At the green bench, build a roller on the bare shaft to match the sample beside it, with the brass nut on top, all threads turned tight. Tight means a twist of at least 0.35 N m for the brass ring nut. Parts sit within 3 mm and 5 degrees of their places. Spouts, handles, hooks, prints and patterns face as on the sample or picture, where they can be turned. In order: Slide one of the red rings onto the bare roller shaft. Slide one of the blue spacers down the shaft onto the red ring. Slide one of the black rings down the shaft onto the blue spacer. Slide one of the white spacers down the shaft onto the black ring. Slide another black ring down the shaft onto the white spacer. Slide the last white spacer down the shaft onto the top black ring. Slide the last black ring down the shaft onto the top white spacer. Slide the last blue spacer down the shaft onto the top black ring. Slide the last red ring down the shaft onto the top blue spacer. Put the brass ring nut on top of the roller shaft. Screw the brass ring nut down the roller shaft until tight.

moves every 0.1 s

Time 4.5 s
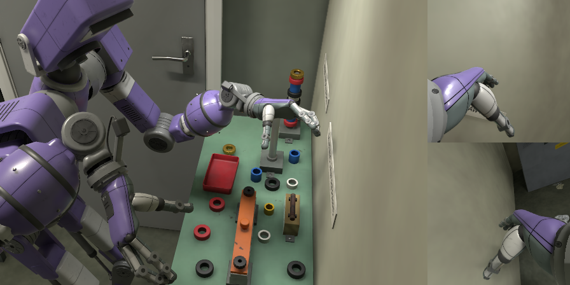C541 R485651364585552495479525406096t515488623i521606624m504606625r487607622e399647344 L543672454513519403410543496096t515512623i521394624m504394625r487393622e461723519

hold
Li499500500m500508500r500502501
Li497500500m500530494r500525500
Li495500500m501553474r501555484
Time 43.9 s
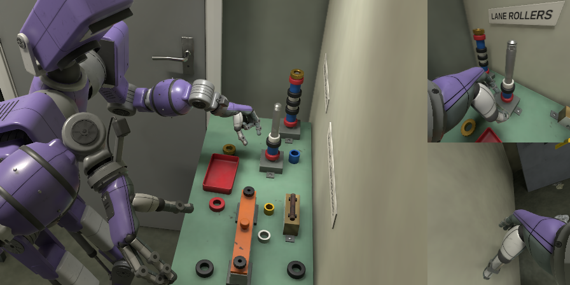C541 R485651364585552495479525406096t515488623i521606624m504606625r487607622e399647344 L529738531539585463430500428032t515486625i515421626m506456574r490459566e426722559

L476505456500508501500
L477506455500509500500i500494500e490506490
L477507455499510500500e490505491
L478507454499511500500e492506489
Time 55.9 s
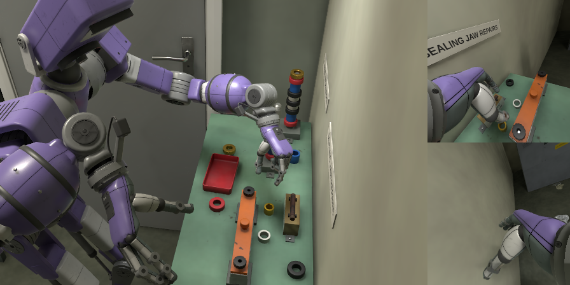C541 R485651364585553495479525406096t515488623i521606624m504606625r487607622e399647344 L538729478478594473434506575034t515487624i515420625m506456574r490460566e474704549

L500518478503517498500
L500521478503517499500
L499523479503517499500
L499526478503517499500
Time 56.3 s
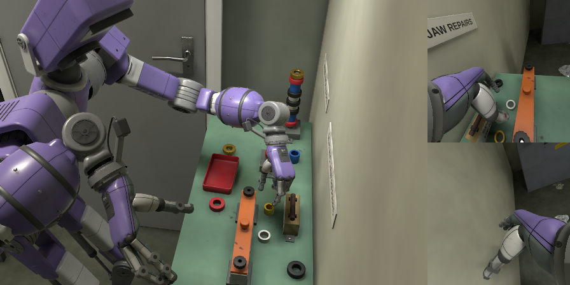C541 R485651364585553495479525406096t515488623i521606624m504606625r487607622e399647344 L538739469474595484456504590034t515487624i515420625m506456574r490460566e480704538

L499530477503516499500
L498534477503514498500
L498534481502511498500
L499527487501506499500
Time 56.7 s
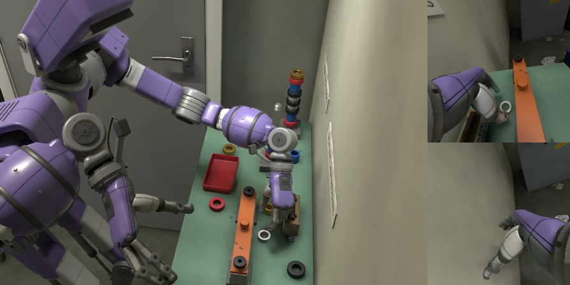C541 R486652363585553495479525406096t515488623i521606624m504606625r487607622e399647344 L537753459473596493477500597034t515487624i515420625m506456574r490460567e484703523

L499519493
L500508498
L500502500
hold
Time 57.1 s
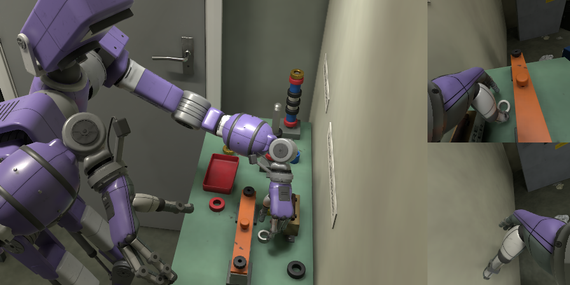C541 R485651364585552495479525406096t515488623i521606624m504606625r487607622e399647344 L537758458473596494478500598034t515487624i515420625m506456574r490460567e484703520

hold
L500506500
L500513500
L500516499
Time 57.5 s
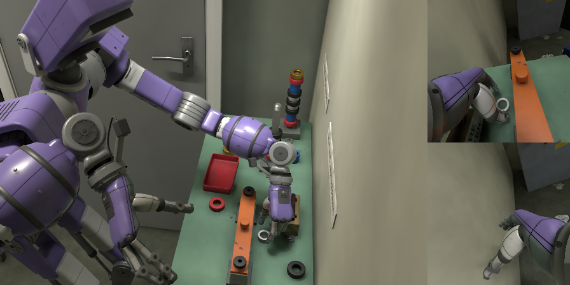C541 R485651364585552495479525406096t515488623i521606624m504606625r487607622e399647344 L537762458473596494478500598034t515487624i515420625m506456574r490460567e483703518

L500515500t500497500i500503500
L500512500t500494500i500505500
L500509500
L500505500t500495500i500505500
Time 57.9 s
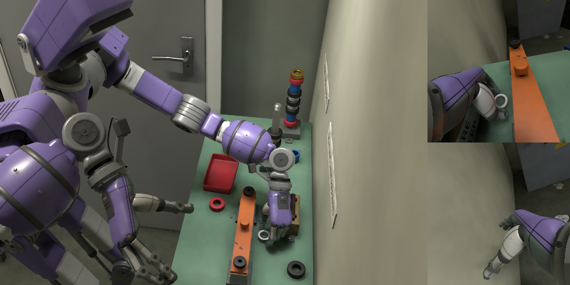C541 R486651364585552495479525406096t515488623i521606624m504606625r487607622e399647344 L537766458473596494478500598026t515482625i515424625m506456574r490460567e483703516

Lt500496500i500505500
Lt500496500i500505500
Lt500496500i500505500
Lt500496500i500505500
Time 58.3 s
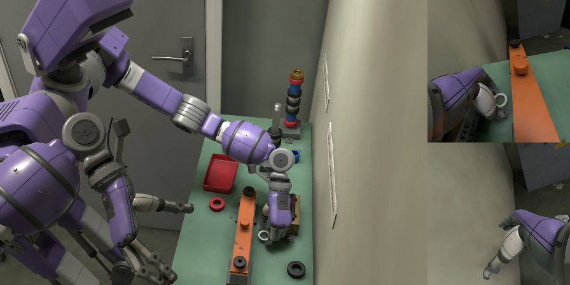C541 R486651364585552495479525406096t515488623i521606624m504606625r487607622e399647344 L537767458473596494478500598020t515478625i515429626m506456574r490460567e483703515

Lt499500500i499500500
Lt500496499i500504499m500500499r500500499
Lt501491498i501508498m500500497r500500497
L500498500t501488497i501512497
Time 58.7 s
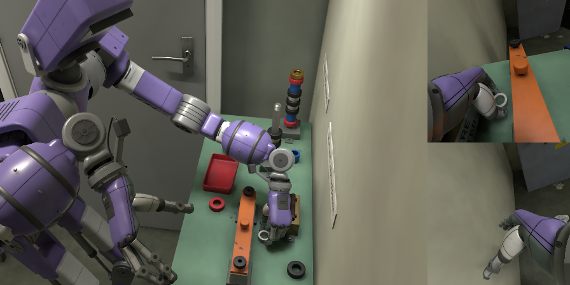C541 R486651364585552495479525406096t515488623i521606624m504606625r487607622e399647344 L537767458473596494478500598018t515477624i515430625m506456572r490460565e483703515

L501489500m500500497r500500497
L502478500t500489498m500500497r500500497
L506465500m500500497
L509455501500499500500i502511498m500500497r500500497
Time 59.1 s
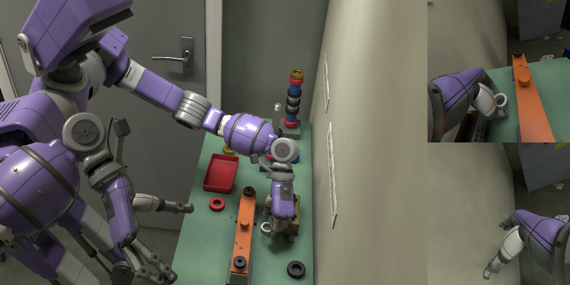C541 R486651364585552495479525406096t515488623i521606624m504606625r487607622e399647344 L538754458473596494478500598018t515476624i515431625m506456569r490460561e484702519

L512449505500494500500m500500497r500499497e509486518
L511451510500489501500
L509454518500485501500m500500497r500499497
L506460524500483500500
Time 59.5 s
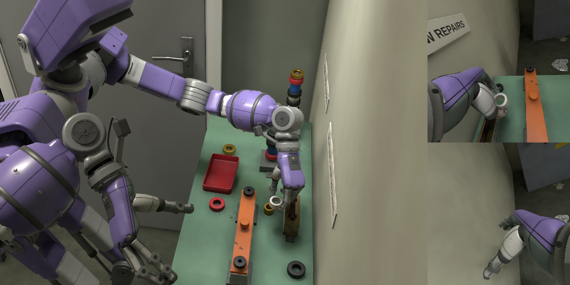C541 R486651364585552495479525406096t515488623i521606624m504606625r487607622e399647344 L543733464475596489460500592018t515476624i515431625m506456566r490459558e486698529

L503469529500482500500m500500497r500499498
L501474533500481501500
L499480533499482501500
L499483534499482500500m500499499r500499499
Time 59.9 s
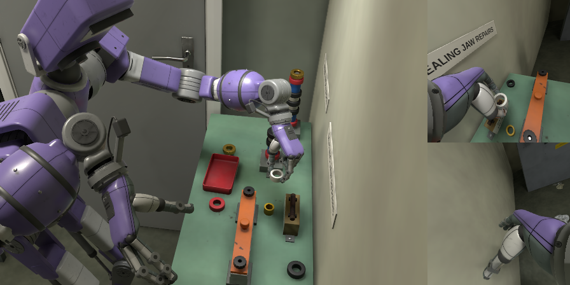C541 R486651364585552495479525406096t515488623i521606624m504606625r487607622e399647344 L543722478479596482436501577018t515476624i515431625m506456563r490458557e482698544

L500485534500482500500
L501486533500483501500
L503486533500482501500
L504486533500482500500
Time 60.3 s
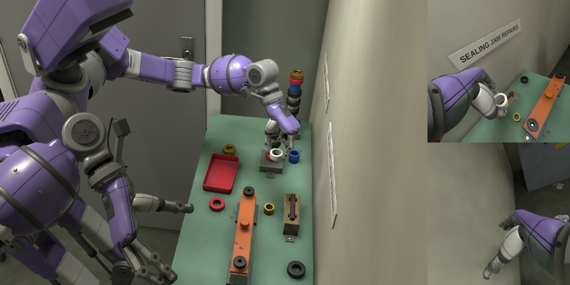C541 R486651364585552495479525406096t515488623i521606624m504606625r487607622e399647344 L544716492485596477417500556018t515476624i515431625m506455563r490457556e476697556

L504485534501482500500
L505484534500482500500
L505483534500482500500
L505482536501482501500
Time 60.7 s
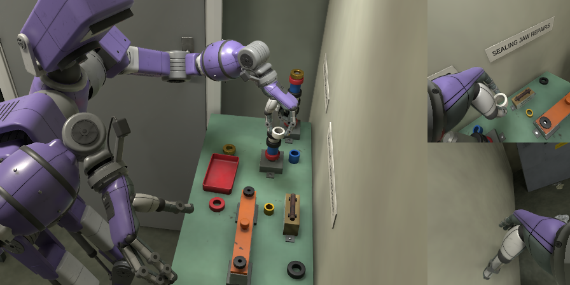C541 R486651364585552495479525406096t515488623i521606624m504606625r487607622e399647344 L546709507492596474405501531018t515476624i515431625m506455563r490457556e471694565

L504480539500482501500
L504479543500482500500
L503485545500485500500
L503491545500488500500
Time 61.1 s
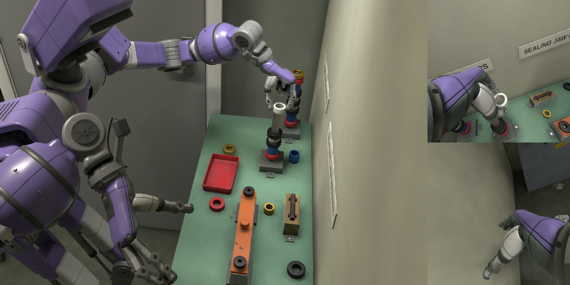C541 R485651364585552495479525406096t515488623i521606624m504606625r487607622e399647344 L548701526498596472400500507018t515476624i515431625m506455563r490457556e466688573

L503498537501493500500
L502503525
L502503512
L501501503
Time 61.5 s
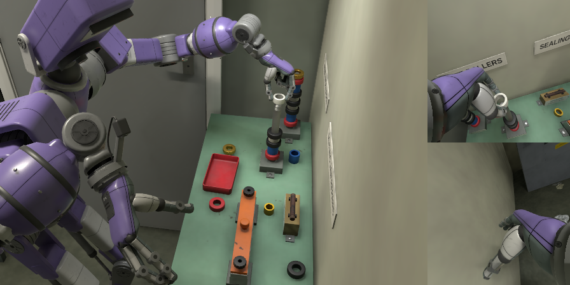C541 R486651364585552495479525406096t515488623i521606624m504606625r487607622e399647344 L549702536499596473400500503018t515476624i515431625m506455563r490457556e462686577

hold
hold
L499505500
L498510500
L499511501
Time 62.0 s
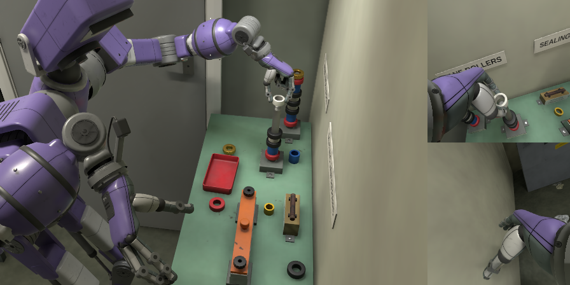C541 R486651364585552495479525406096t515488623i521606624m504606625r487607622e399647344 L549704536499596473400500503018t515476624i515431625m506455563r490457556e461687577

L499512501
L500513500499500500500
L500515500497500500500
L500517501492500500500e491505503
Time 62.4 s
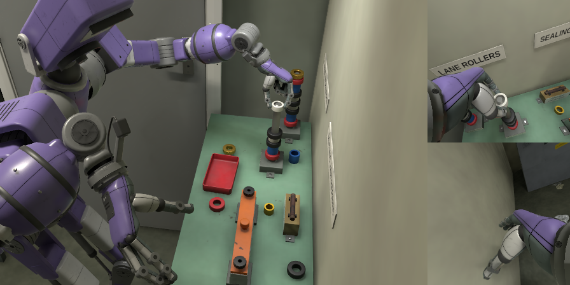C541 R486651364585552495479525406096t515488623i521606624m504606625r487607622e399647344 L549709536499596472400500503018t515476624i515431625m506455563r490457556e459689577

L500521502489500501500
L500528502492500500500
L500534501496500500500
L500532500
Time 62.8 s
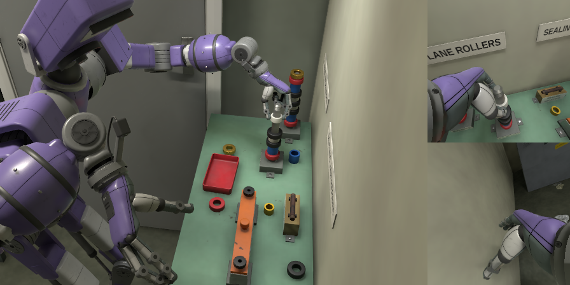C541 R485651364585552495479525406096t515488623i521606624m504606625r487607622e399647344 L549721536499592460400500503018t515476624i515430625m506455563r490457556e455694577

L500526500
L499519500
L500511500t501492498i501509498
L500505500t500497500i500503500
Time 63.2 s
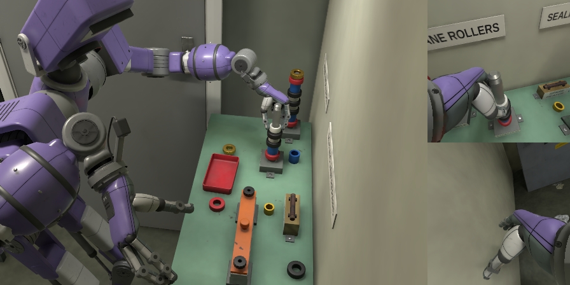C541 R486651364585552495479525406096t515488623i521606624m504606625r487607622e399647344 L549729536499591459400500503018t515476624i515430625m506455563r490457556e453697576

L500501500t500501500i500499500
Lt500501500i500499500
Lt500502500i500498500
Lt500502500i500498500
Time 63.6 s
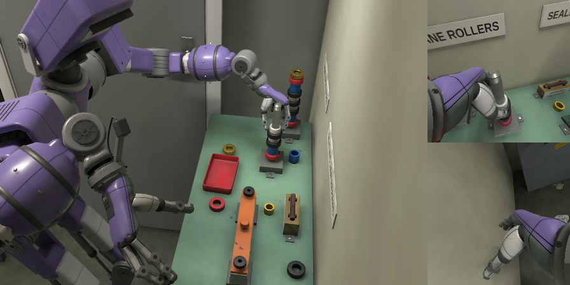C541 R486651364585552495479525406096t515488623i521606624m504606625r487607622e399647344 L549730536499591460400500503021t515478624i515429626m506455563r490457556e453697576

Lt500506500i500494500m500500502r500501502
Lt500507500i500493500m500501506r500501505
Lm500502507r500503507
Lm500501507r500502507
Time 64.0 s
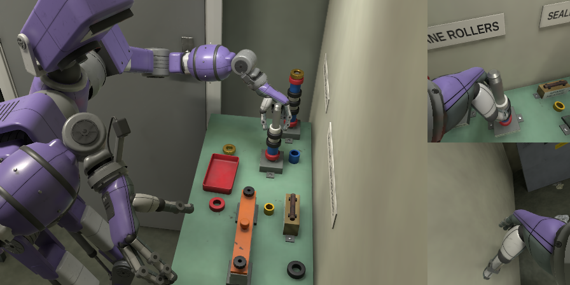C541 R486651364585552495479525406096t515488623i521606624m504606625r487607622e399647344 L549730536499591460400500503030t515484625i515422626m506456568r490458560e453697576

Lm500500506r500501505
L500496501r500500503
L500487505
L500475509m500500501r500500501
